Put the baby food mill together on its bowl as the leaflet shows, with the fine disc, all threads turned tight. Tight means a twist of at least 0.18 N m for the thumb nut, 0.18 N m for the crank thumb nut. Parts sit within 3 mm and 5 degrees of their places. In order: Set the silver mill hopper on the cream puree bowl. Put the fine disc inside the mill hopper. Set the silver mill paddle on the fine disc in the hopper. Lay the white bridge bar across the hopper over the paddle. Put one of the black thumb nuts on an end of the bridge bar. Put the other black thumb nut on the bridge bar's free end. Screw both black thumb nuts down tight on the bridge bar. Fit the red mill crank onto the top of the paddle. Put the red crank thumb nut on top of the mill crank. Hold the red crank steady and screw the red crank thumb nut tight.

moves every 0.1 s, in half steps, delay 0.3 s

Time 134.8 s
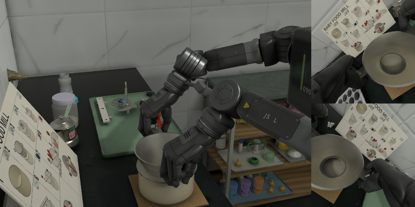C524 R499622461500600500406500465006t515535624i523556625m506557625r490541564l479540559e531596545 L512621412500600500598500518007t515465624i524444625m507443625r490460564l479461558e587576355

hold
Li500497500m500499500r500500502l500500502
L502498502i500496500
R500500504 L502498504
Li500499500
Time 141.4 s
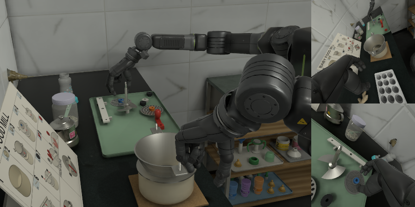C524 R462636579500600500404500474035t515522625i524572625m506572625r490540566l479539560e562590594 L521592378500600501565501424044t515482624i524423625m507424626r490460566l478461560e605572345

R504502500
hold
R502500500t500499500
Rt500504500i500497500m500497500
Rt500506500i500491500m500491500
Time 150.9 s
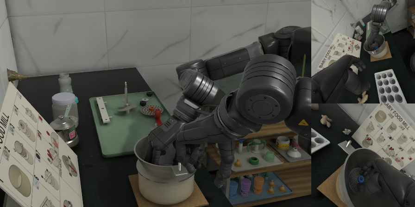C524 R505631437501600500409501458029t515525624i524568625m506568625r490541565l478540558e530599526 L521592378500600501565501424044t515482624i524423625m507424626r490460566l478461560e605572344

R502416502500502500500t502522493i499489497m499489496
R502408504t499492502i501503501m500503501r500500502l500500502
R500406506500502500500r500500502l500500502e490446486
R496418520500504500500r500500502e490448500
R490434538500506500500l500500501
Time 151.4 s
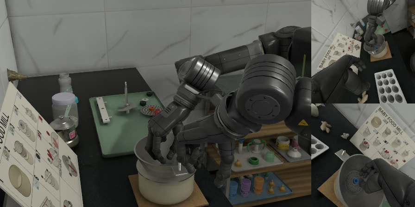C524 R505619437501600499409501458001t516543620i523559623m506560622r490541563l479539557e528594524 L521592378500600501565501424044t515482624i524423625m507424626r490460566l478461560e605572344

R482458566500508500500
R473480596500510500500
R467496618500510500500
R465500628500512500500
R465502630502512500500
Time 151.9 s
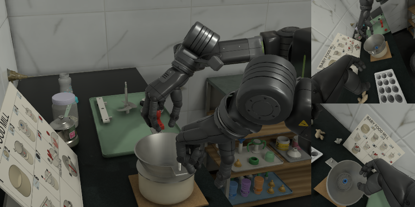C524 R503600444501600499407500462023t515528624i524566625m506566625r490540566l479539559e526583527 L521592378500600501565501424044t515482624i524423625m507424626r490460566l478461560e605572344

R463502630502514500500e531502606
R463502628500514500500e537498602
R463500630500514500500
R463502632502512500500
R463500630500512500500
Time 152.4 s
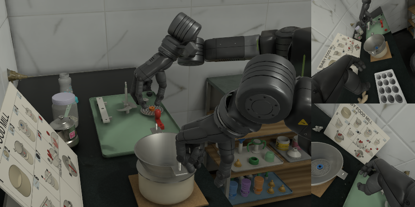C524 R494601477500600500404500473024t515527624i524566625m506566625r490540566l479539560e531586554 L521592378500600501565501424044t515482624i524423625m507424626r490460566l478461560e605572344

R465502630500514500500
R465502630500514500500
R465502628502514502500e552486562
R463502628502514502500
R465500622500512500500
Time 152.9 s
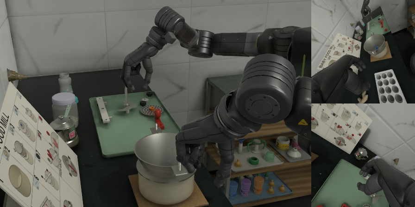C524 R484602511501600500401501484024t515527624i524566625m506566625r490540566l479539560e544586578 L521592378500600501565501424044t515482624i524423625m507424626r490460566l478461560e605572344

R469502614500512500500
R475508594500510502500
R482516572500508502500
R490522544
R496530518
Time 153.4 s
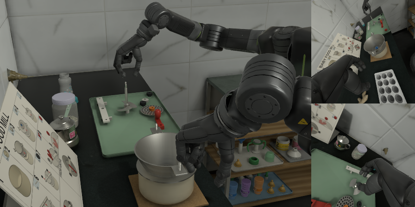C524 R474603544500600500400500496024t515527624i524566625m506566625r490540566l479539560e556583591 L521592378500600501565501424044t515482624i524423625m507424626r490460566l478461560e605572344

R500526502
hold
hold
hold
hold
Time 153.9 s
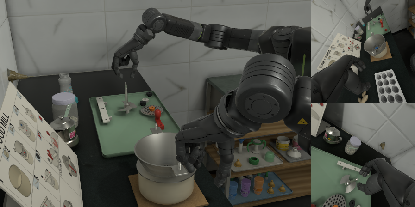C524 R471609555500600500400500499024t515527624i524566625m506566625r490540566l479539560e561584594 L521592378500600501565501424044t515482624i524423625m507424626r490460566l478461560e605572345

hold
R504498496
hold
hold
R502496500
hold
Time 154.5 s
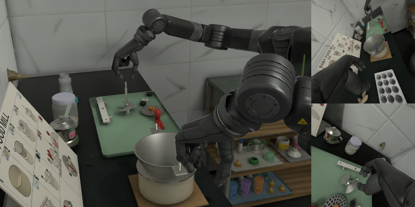C524 R471609555500600500400500500024t515527624i524566625m506566625r490540566l479539560e561584594 L521592378500600501565501424044t515482624i524423625m507424626r490460566l478461560e605572345

R502500500
R502518498
R502538500
R502552500
R502556500
R502546500
R502530500
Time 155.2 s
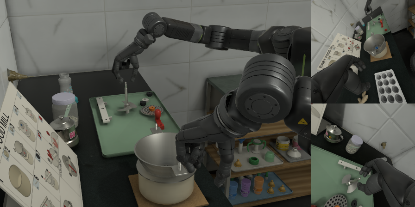C524 R471614554500600500400500499024t515527624i524566625m506566625r490540566l479539560e561584595 L521592378500600501565501424044t515482624i524423625m507424626r490460566l478461560e605572345

R502514500
hold
hold
hold
Rt500505500i500495500m500496500
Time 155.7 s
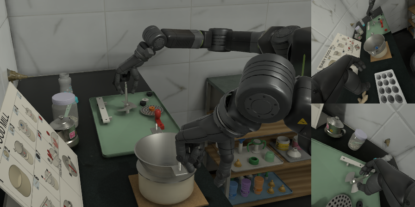C524 R471624554500600500400500499024t515527624i524566625m506566625r490540566l479539560e563587595 L521592378500600501565501424044t515482624i524423625m507424626r490460566l478461560e605572345

hold
Rt500505500i500495500m500496500
Rt500504500i500495500m500496500
Rt500504500i500495500m500496500
Rt500504500i500495500m500496500
Rt500504500i499494500m500496500
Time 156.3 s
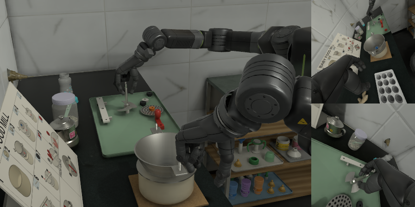C524 R471624554500600500400500499015t515532624i524561625m506562625r490540566l479539560e563587595 L521592378500600501565501424044t515482624i524423625m507424626r490460566l478461560e605572345

Rt500504500i499494500m500496500
Rt500505500m500496501
Rt500503499i500498499m500500499
Rt500507497i499497498m500498498r500500499l500500499
Rt501510496i499496498m500496497r500500497l500500497
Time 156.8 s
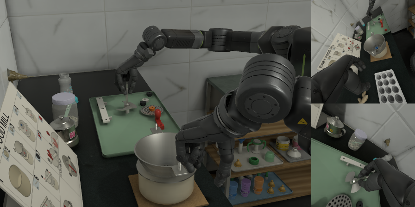C524 R471624554500600500400500499003t515537625i524553626m506556625r490540566l479539560e563587595 L521592378500600501565501424044t515482624i524423625m507424626r490460566l478461560e605572345

R502486500l501500497
R502466500i499495498m500495498r500500497
R502440498r500500497l501501498e490482496
R504414498l500500498
R504396498m499494498r500500497l500500498
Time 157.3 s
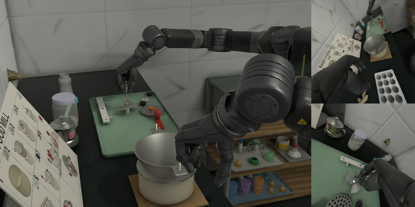C524 R471623555500600500400500500000t515539624i524552625m506557625r490540563l479539557e563587595 L521592379500600501565501424044t515482624i524423625m507424626r490460566l478461560e605572345

R504394494500502498500t501510497l500500498
R508404478502504498500m499494497r500501497l500501498
R514422458502508500500m500494497l500501498
R524446430500514500500r499501498l500501498
R531470404500518500500
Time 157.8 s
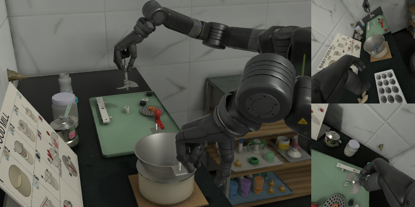C524 R472599554500600500400500501000t516540624i524551625m506556625r491540559l479540554e559582593 L521592378500600501565501424044t515482624i524423625m507424626r490460566l478461560e605572344

R537484382500522500500
R539490376500524500500t500509497r500501499l500501499e440494430
R539492372500526500500e441478426
R541492370500526500500e443456420
R541490374500524500500e451436418
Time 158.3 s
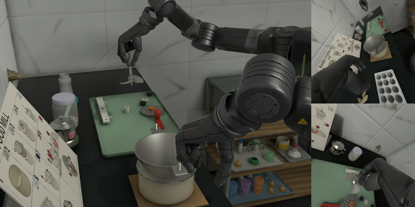C524 R478590530500600500401500516000t516540624i524551625m506556625r490541557l478541552e547580582 L521592378500600501565501424044t515482624i524423625m507424626r490460566l478461560e605572344

R541492374500524498500e457426410
R541492374500526498500e465416400
R539492374500526500500e475416390 Le500502500
R539490376498526500500e487414382 Le500500500
R537492380498524500500e501414378
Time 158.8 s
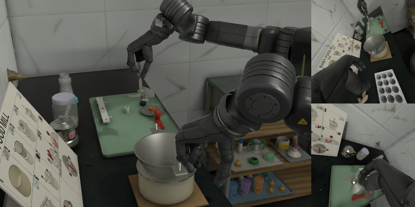C524 R488588496500600500408500538000t516540624i524551625m506556625r490542556l478542551e533568561 L521592378500600501565501424044t515482624i524423625m507424626r490460566l478461560e605572344

R537494386500522500500e515416376 L502496502
R535494394500522500500e525430378
R533496398498520500500e533444382
R531498402498520500500t499509497i499497499m500493497r500501500e539458382
R529500410498518500500e537480390
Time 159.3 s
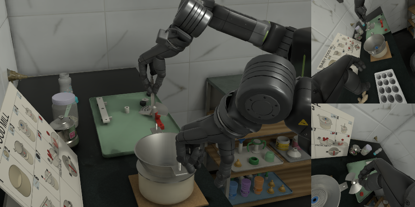C524 R497587467500600501417500556000t516540624i524551625m506556625r490542556l478542551e531545530 L521592378500600501565501424044t515482624i524423625m507424626r490460566l478461560e605572344

R527510418498516500500e523518402
R522524440500512500500e507544426
R512538466500508500500e500542454
R506544486
R504542498
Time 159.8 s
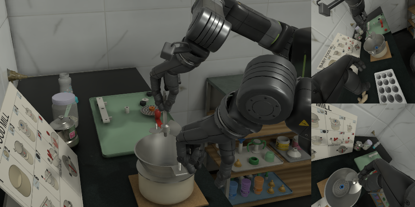C524 R505589439501600500429500571000t516540624i524551625m506556625r490543556l478542551e539538500 L521592378500600501565501424044t515482624i524423625m507424626r490460566l478461560e605572344

R502530502e490528498
R502512504e492520500
R502502502e498508498
Re502500496
hold
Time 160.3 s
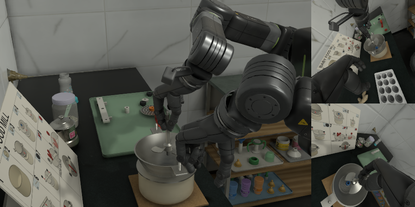C524 R506599436501600500431500572000t516540624i524551625m506556625r490543556l478542551e538547495 L521592378500600501565501424044t515482624i524423625m507424626r490460566l478461560e605572345

hold
hold
hold
R500496508
hold
Rt498509497i499498500m499492496
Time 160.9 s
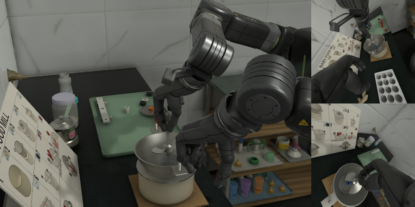C524 R506599435500600501431500572000t516540624i524551625m506556625r490543556l478542551e537547495 L521592378500600501565501424044t515482624i524423625m507424626r490460566l478461560e605572344

R502498502
hold
hold
hold
hold
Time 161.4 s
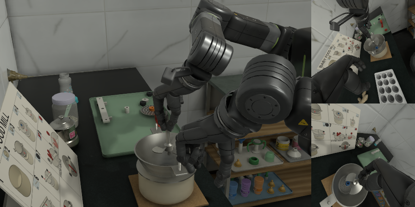C524 R506599436500600500431500572000t515540624i524551626m505556625r490543556l478542551e537547495 L521592378500600501565501424044t515482624i524423625m507424626r490460566l478461560e605572344

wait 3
R502512502500494504500
R502528502502486506500
R502538504502482508500e484532508
R502538504502482508500
R502532502500486506500
R502524502e492524502 Le502500500
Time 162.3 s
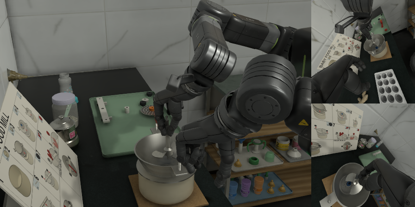C524 R506603436497600502426497568000t515540624i523551626m505556625r490543556l478542551e536548496 L521592378500600501565501424044t515482624i524423625m507424626r490460566l478461560e605572344

R502518502500498502500e492530502
R500514502e494528500
R500508502e498514498
hold
hold
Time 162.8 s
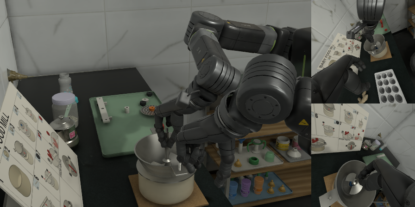C524 R506610436494600502421494561000t515540624i523551626m505556625r490543556l478542551e533556498 L521592378500600501565501424044t515482624i524423625m507424626r490460566l478461560e605572344

R502498504
R502500504
R502510504
R502518502
R502514502
hold
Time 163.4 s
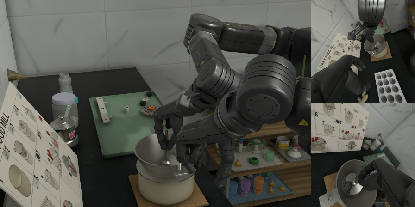C524 R506612436493600502421494561000t515540624i523551626m505556625r490543556l478542551e533558498 L521592378500600501565501424044t515482624i524423625m507424626r490460566l478461560e605572344

hold
Rt498506498m500494497
Rt499502499i500499500m500498499
Rt500499500i500501500m500501500
Rt500499500i500502500
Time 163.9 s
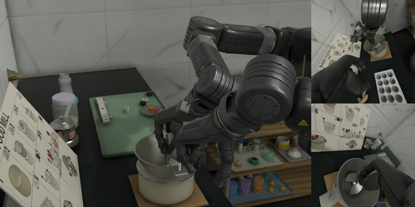C524 R506615436493600502421494561000t515540624i523551626m505556625r490543556l478542551e533559498 L521592378500600501565501424044t515482624i524423625m507424626r490460566l478461560e605572344

Rt500499500i500503500m500502500
Rt500498500i500503500m500502500
Rt500494500i500508500m500506500r500499501l500499501
Rt500491500i500515500m501510499r500498504
Ri500515499m501510499l501498505
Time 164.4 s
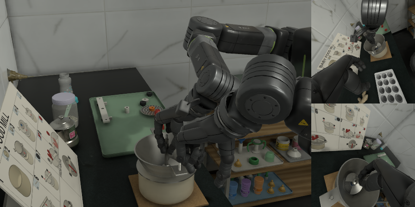C524 R506615436494600502421494561002t515538624i524553626m505558625r490543556l478542551e533559498 L521592378500600501565501424044t515482624i524423625m507424626r490460566l478461560e605572344

Ri500507500m501504500r500499507l500499503
Ri500499500m500498500l501499506
Rr500500504
Rm500497500r500500502l501499504
Rr500500502
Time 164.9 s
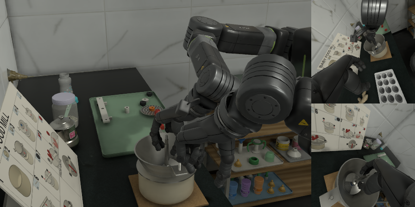C524 R506615436493600502421494561025t515529624i524569625m506569625r490541561l478540555e533559498 L521592378500600501565501424044t515482624i524423625m507424626r490460566l478461560e605572344

hold
R502494502t500496500i500503500m500504500
R500472502500498500500t500492500i500508500m500508500
R500446504500496500500i500507500
R498426510500494500500e508452512 Le500498500
R496424518500490498500e512432520
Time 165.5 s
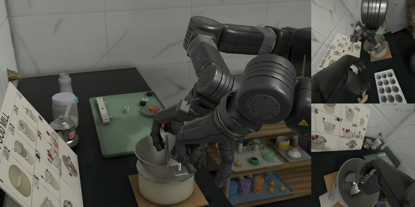C524 R506615436493600502421494561022t515528624i524566625m506565625r490540566l479539560e533559498 L521592378500600501565501424044t515482624i524423625m507424626r490460566l478461560e605572344

R484442538500488498500e508432542
R472468562500484498500e496452568
R457496590500480498500e483482600
R445514612500476498500e479502624
R439522624500474498500e485512636
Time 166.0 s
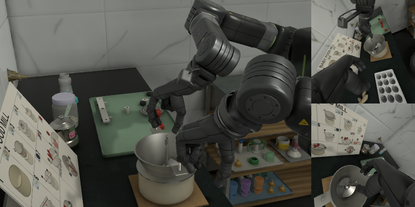C524 R505600438494600501418494557037t515521624i524573625m506573625r490540566l479539560e534546504 L521592378500600501565501424044t515482624i524423625m507424626r490460566l478461560e605571344

R441520624500472498500
R443520622500472498500
R443522622500472498500
R441522622500474500500
R439524624500474500500
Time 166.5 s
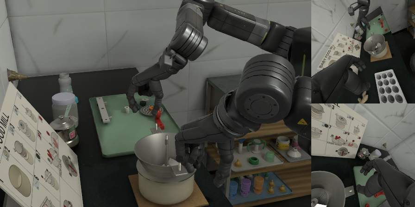C524 R490602468496600501407496536037t515521624i524573625m506573625r490541566l479539560e531546536 L521592378500600501565501424044t515482624i524423625m507424626r490460566l478461560e605571344

R439522624500474498500
R441522622500472498500e541532586
R443522622500472498500e540526572
R441520624500472500500e536528560
R441520620500474500500e530528546
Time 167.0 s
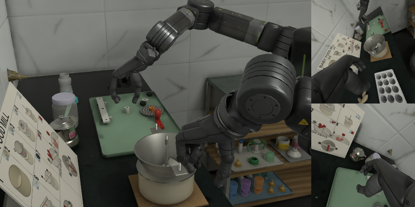C524 R475608497497600500401497514037t515521624i524573625m506573625r490541566l479539560e538556567 L521592378500600501565501424044t515482624i524423625m507424626r490460566l478461560e605571344

R441522622502474500500e522526532
R443524616502474500500
R447528606500476500500
R459538588500484500500
R468546566502490502500
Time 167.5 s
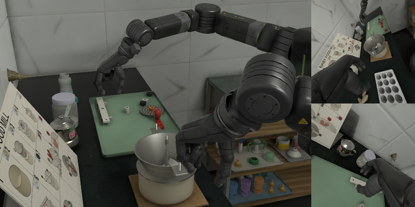C524 R458615532500600500401500487037t515521624i524573625m506573625r490541566l479539560e547563582 L521592378500600501565501424044t515482624i524423625m507424626r490460566l478461560e605571344

R480542542502494502500
R490532526
R496516512
R500504502
hold
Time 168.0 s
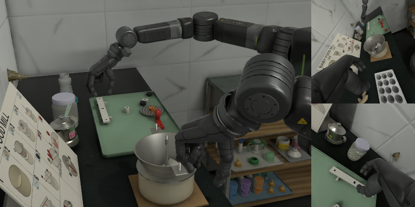C524 R448624553500600500403500474037t515521624i524573625m506573625r490541566l479539560e546570581 L521592378500600501565501424044t515482624i524423625m507424626r490460566l478461560e605571344

hold
hold
hold
R504496496
R504496494
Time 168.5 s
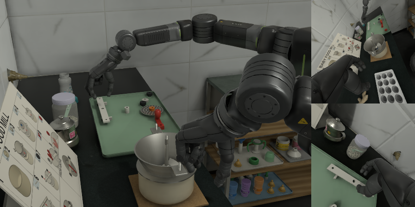C524 R447628555500600500404500474037t515521624i524573625m506573625r490541566l479539560e545572581 L521592378500600501565501424044t515482624i524423625m507424626r490460566l478461560e605571344

hold
hold
hold
R502518500
R502538500
R502550500e496514494
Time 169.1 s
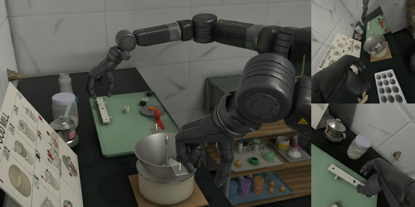C524 R447628555500600500404500474037t515521624i524573625m506573625r490541566l479539560e545572581 L521592378500600501565501424044t515482624i524423625m507424626r490460566l478461560e605571344

R502550500e492512492
R502540500
R502528500
R502512500
hold
